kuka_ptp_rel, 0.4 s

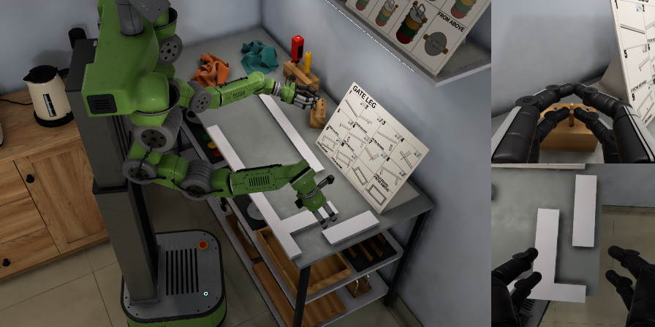R joints 13 -24 81 51 50 -111 90, 550 -249 159, 34 16 -93, 42 -91 0, 90, tips 18 -53 147, 18 53 146, -18 53 147, -18 -53 146. L joints 31 -6 43 45 90 -52 18, 666 354 119, 94 -23 -26, -24 -97 0, 0, tips 18 6 146, 18 -6 146, -18 -11 147, -18 8 147. Torso joints 737. Base. Camera 216 -1224 1463, 7 68 -73, 99 -11 -1

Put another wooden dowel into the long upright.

R: PTP_REL {A1 -0.02, A2 0.10, A3 -0.05, A4 -0.08, A5 -0.02, A6 0.01, A7 0.00}
R: GRIP(90.0)
L: PTP_REL {A1 2.25, A2 -6.52, A3 6.09, A4 4.78, A5 -2.43, A6 -3.98, A7 6.14}
